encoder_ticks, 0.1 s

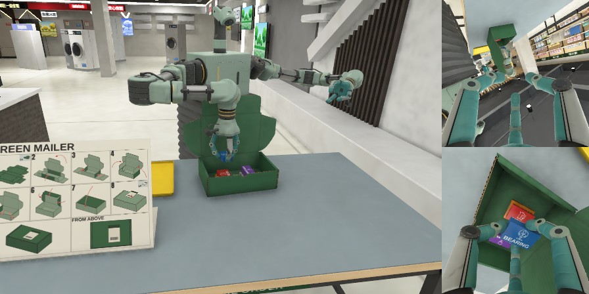R joints 89 57 -92 120 -126 107 53, 421 -271 118, 0 0 -100, -92 40 0, 39, tips 0 -25 146, 24 15 146, -27 15 147. L joints 45 72 -37 86 -57 93 -6, 461 329 273, 14 -96 -23, 97 18 -16, 41, tips 0 28 147, 24 -14 146, -25 -14 146. Torso joints 325. Base. Camera 1152 -873 553, -72 57 -39, 61 79 2
3064,2695,1006,3414,619,3264,2650,39,0,-25,146,24,15,146,-27,15,147,2561,2871,1631,3029,1400,3106,1976,41,0,28,147,24,-14,146,-25,-14,146,325,0,0,2048

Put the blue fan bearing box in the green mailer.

3039,2693,1001,3413,605,3243,2661,25,0,-17,143,5,9,139,-6,7,139,2561,2871,1631,3029,1400,3106,1977,41,0,28,147,25,-15,146,-25,-14,146,325,0,0,2048
